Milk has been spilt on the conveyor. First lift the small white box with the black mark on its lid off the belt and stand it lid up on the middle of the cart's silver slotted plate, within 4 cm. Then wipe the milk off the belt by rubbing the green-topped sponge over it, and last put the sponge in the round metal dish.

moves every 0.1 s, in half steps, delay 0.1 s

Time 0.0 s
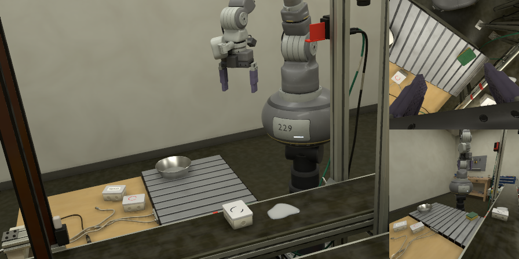C522 R526614612500600500587500450094e575511665

hold
R499504488500498500500
R494512471498492501500
R489524443496486501500
R484536415496478501500
R482544395494474500500
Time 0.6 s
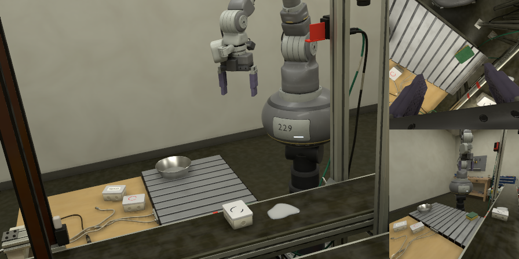C522 R525616606500600499589500455094e573512662

R480548383494470500500
R477550380492470500500
R479550377490468503500
R477552378490468503500
R479550377490468501500
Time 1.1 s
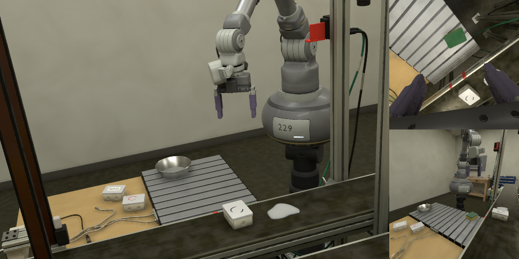C522 R519628578500600495598498478094e560524640

R477550380490470501500
R479550377490470501500
R479552379490470503500
R479552379490468503500
R480558381490468503500
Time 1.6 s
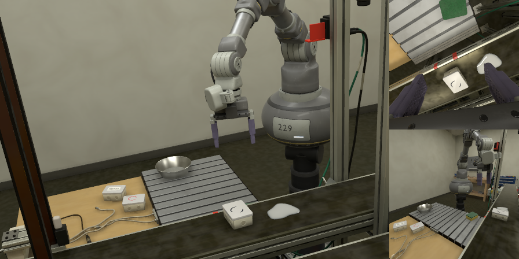C522 R514639552502599490600498501094e550543624

R481564385490468501500
R484576396492470500500
R489586412492472500500
R493586433492474502500
R499578454492478502500
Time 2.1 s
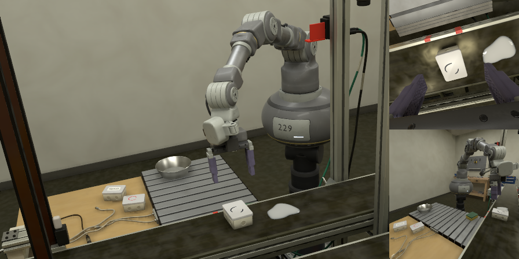C522 R511656531505599486597498524094e544570611

R501556475492486502500
R501530489
R499510496496498501500
hold
hold
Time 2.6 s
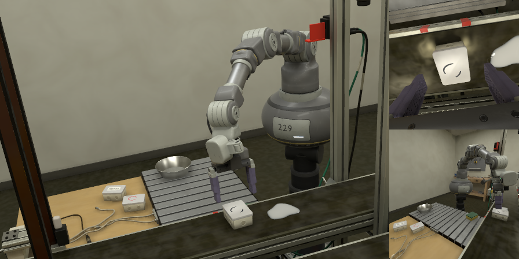C522 R511663528505598483595500530094e544577609

R501516496
R500534494
R502558491
R501570489500500500490
R501566489
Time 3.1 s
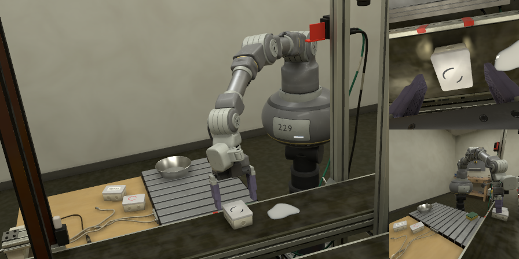C522 R511671526505598483595500530094e544584607

R502554491
R500532494
R501514498
hold
R500500500500500500468
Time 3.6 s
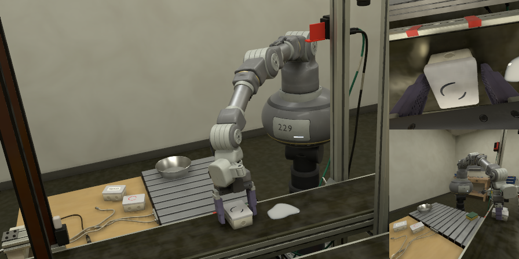C522 R511679525505598483595500530084e544592606

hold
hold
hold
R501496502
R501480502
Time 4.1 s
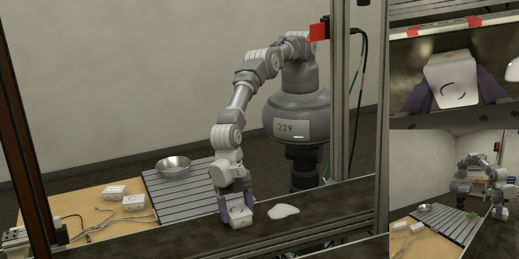C522 R511679525505599484595500530065e544592606

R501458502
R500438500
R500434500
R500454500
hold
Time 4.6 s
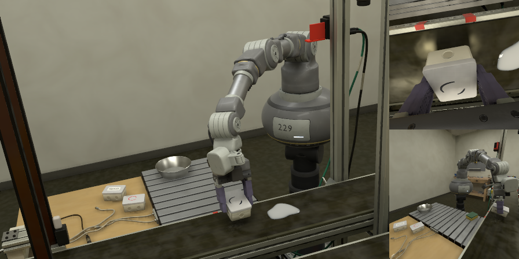C522 R511668525505598483595500530067e544584607

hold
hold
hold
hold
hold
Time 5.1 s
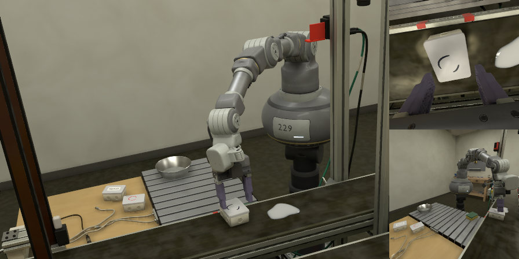C522 R511668525505598483595500530066e544584607

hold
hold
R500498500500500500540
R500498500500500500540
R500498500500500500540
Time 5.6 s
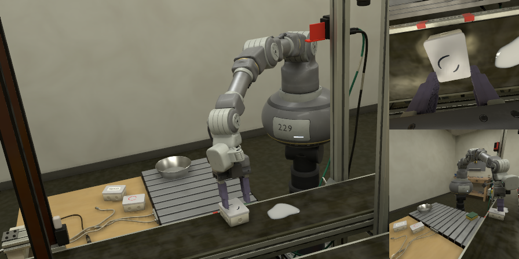C522 R511668525505598483595500530052e544584607

R502498501500500500540
R502498501500500500540
R501498502500500500540
R500500500500500500540
R500500500500500500521
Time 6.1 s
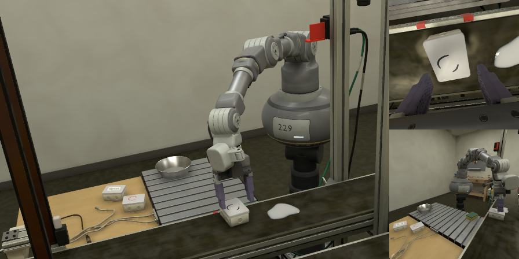C522 R511668525505599484595500530092e544584607

hold
hold
R499500502
R497512505
R494524508500498500500
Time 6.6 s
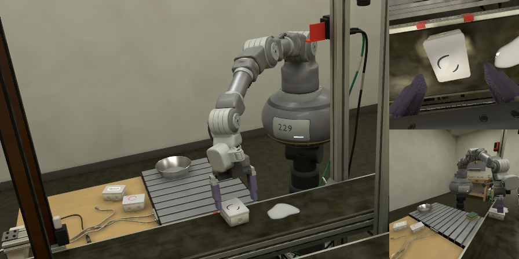C522 R511668525505599484595500530094e544584607

R493542512500496500500
R492550517500496500490
R492548517500496500500
R494538514
R495524510
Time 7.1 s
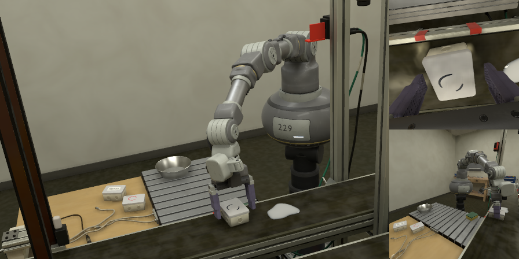C522 R510678528506599484594500533094e542588607

R497510505
hold
R500498500500500500468
hold
hold
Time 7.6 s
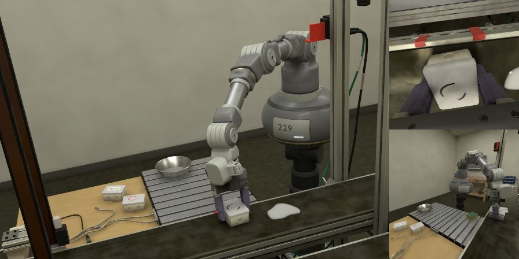C522 R509679529506599484594500533066e542588608

hold
R500496500
R500478500
R500458500
R500440500
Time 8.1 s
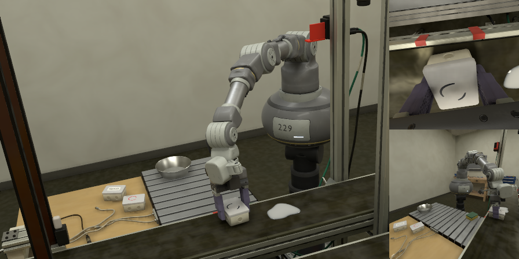C522 R509676529506599484594500533066e542586608

R501436502
R502454501
R502476501
hold
hold
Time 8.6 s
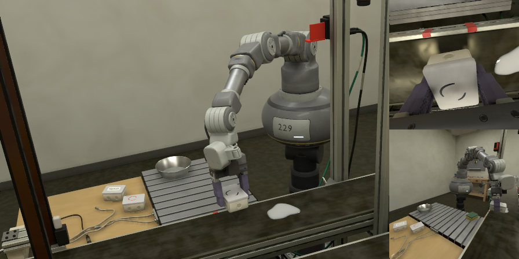C522 R509668529506599484594500533066e542580609

hold
R495498518
R487498541
R478498575
R473500600
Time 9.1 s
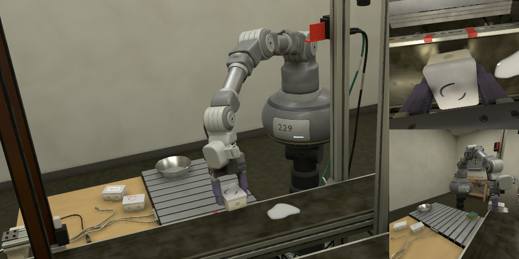C522 R508668534505598483594500533066e540574612

R469506615
R467512622
R466520625
R467528624
R466538620
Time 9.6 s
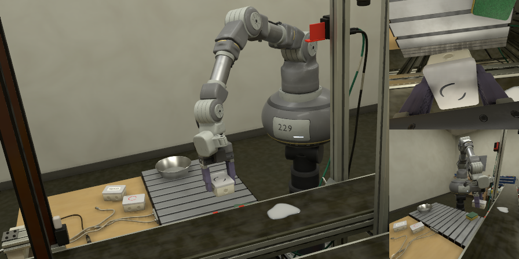C522 R501671558505598483594501533066e534561623

R468546618
R467552616
R469552615
R469552615
R469552615
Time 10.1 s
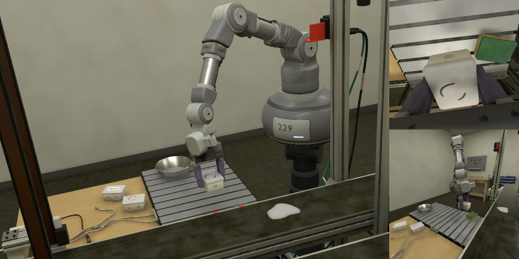C522 R494681583506598483594500533066e524558636

R469552615
R469552615
R470554613
R470556611500500500500
R474566597
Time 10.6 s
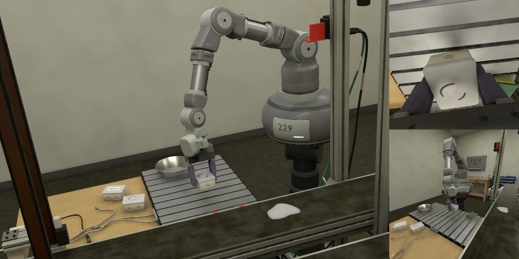C522 R488693608506598483594500533066e514562650

R477574580
R486582552
R492578529
R498560513
R500538506
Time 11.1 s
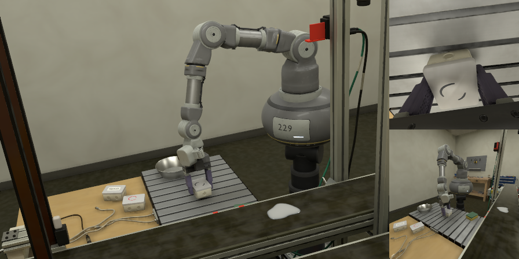C522 R484709622506598484594499533066e506574659

R501518502
hold
hold
R500502500500500500518
hold
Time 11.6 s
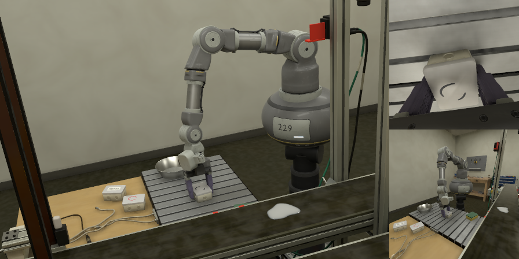C522 R484713622506598484594500533066e505579659

hold
hold
R499494498500500500510
R500478500
R500456500
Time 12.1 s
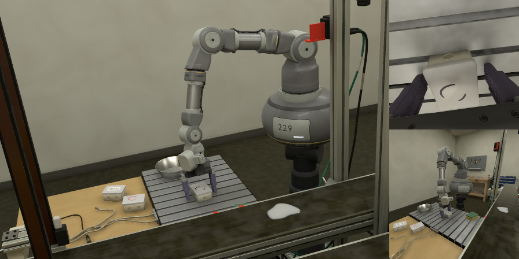C522 R484713622506598484594500533094e505579659

R500430500500498500500
R503412497500494500500
R508408491498482499500
R516418485499468496500e520440511
R529438471498458494500
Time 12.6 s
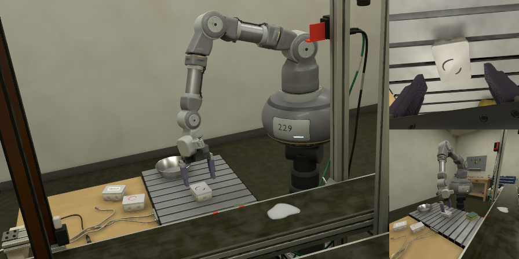C522 R485697621507598483592500539094e508567661

R539456455498456494500
R548476444497454497500
R552490441497454497500
R553500441497454497500
R553502441498456494500
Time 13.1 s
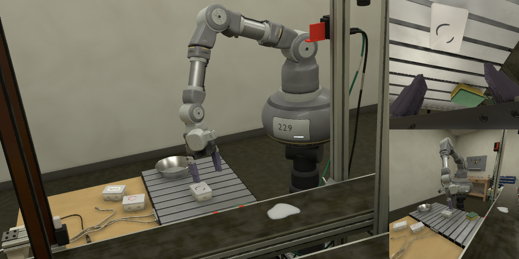C522 R494690611515598486574499567094e511561658

R553502441498456494500
R552502441497454497500
R553502439497454497500
R552502441497454497500
R552502441497456497500
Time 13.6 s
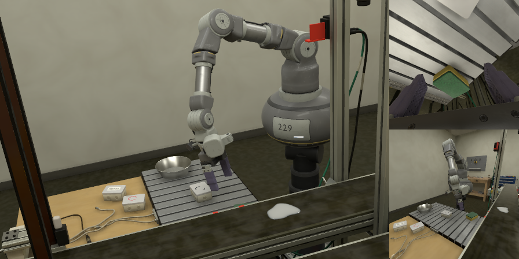C522 R506690597522597491543498590094e513566649

R552506443497456497500
R552510443497456497500
R553514445497456497500
R547524455497458497500
R540532465499462496500
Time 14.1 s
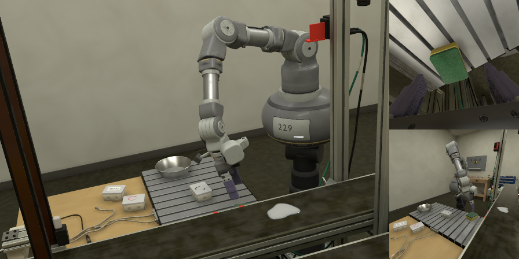C522 R517693585527596497511500599094e515572640

R526526482499474498500
R512514492
hold
hold
hold
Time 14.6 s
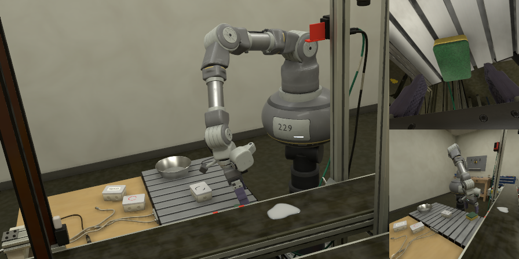C522 R520696582528596500499500600094e516576636

R504516501
R508536500
R515558500500502500500
R516568499500504500490
R515564502
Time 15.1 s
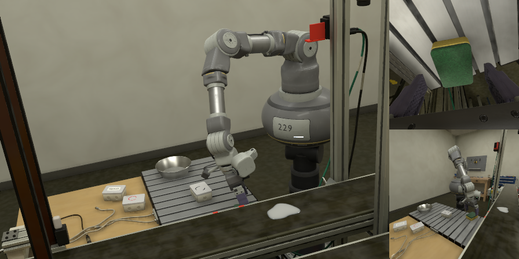C522 R522703582528596500500500600094e516580635

R513554502
R507532502498500501500
R504514501
R500502500
R500500500500500500461
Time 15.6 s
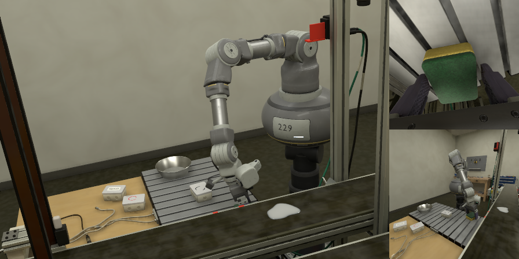C522 R524712582528596500501500600084e516588633

hold
hold
hold
R500498500
R500486500
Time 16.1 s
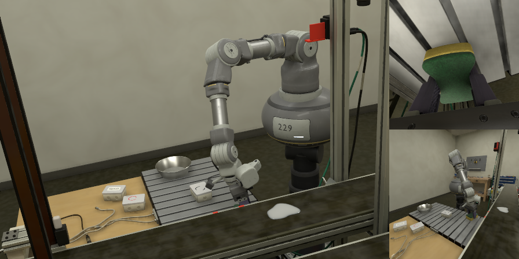C522 R524712582528596500501500600047e516588633

R500470500
R500448500
R500434500
R502432499
R502442501
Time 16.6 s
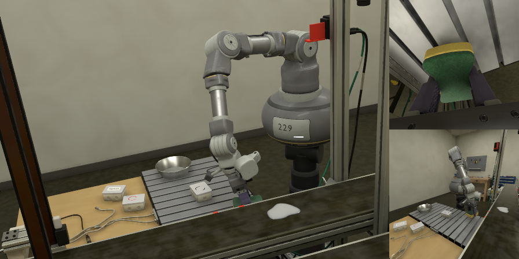C522 R524701582527596499501500600047e516579635

R502464501
hold
R500496500
hold
hold
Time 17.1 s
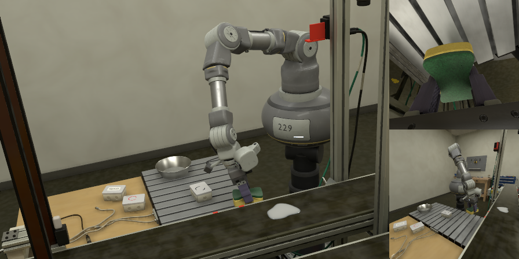C522 R524697582528596500501500600047e517575636

R500480494500512500500
R502458485500524500500
R502434477500538500500
R505424474500544500500
R504420470500546500500
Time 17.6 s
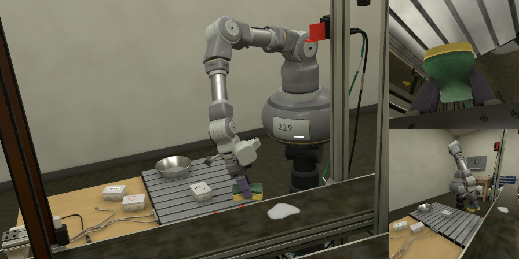C522 R524689580527596495516500599047e518570636

R505418467500546500500
R505424459500548500500
R508430450500548500500
R509444437500548500500
R510456426500546500500
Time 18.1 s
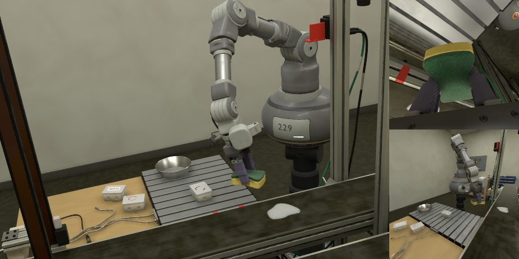C522 R525672569523596485554500584047e526555636

R512474419500546500500
R512486413500548500500
R512494413498548501500
R512498411498548501500
R510500414498548501500
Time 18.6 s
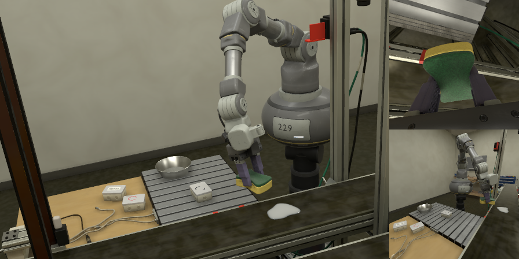C522 R528668551517596478580499560047e535556625

R512500413498548501500
R512504413499548502500
R511514418499544502500
R510536428501534502500
R507552446501520502500
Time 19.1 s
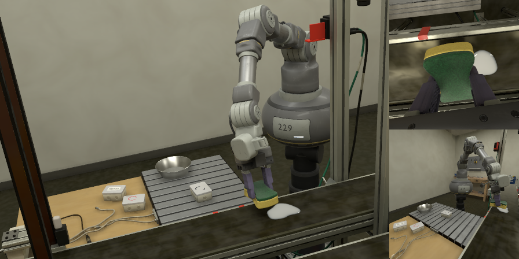C522 R530670533509596474596499529047e545563613

R503554468
R500542485
R499524496498500501500
hold
hold
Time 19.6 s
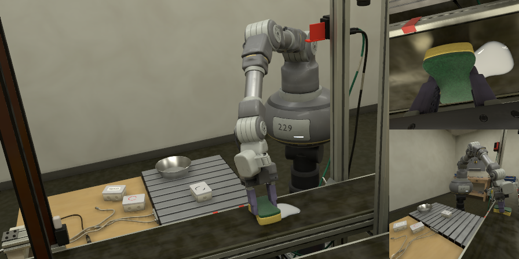C522 R530678528507596474597500525047e547571609

R501504502
hold
R503504503
R519504507
R539504512
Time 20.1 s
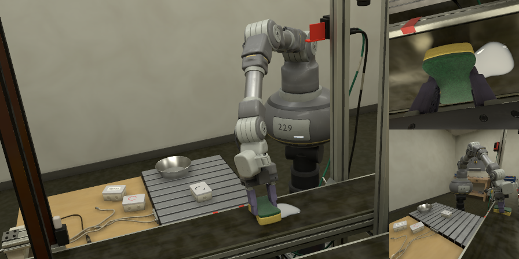C522 R531678528507596473597500525047e547571609

R559504516
R568502520
R573504520
R573504520
R569504522
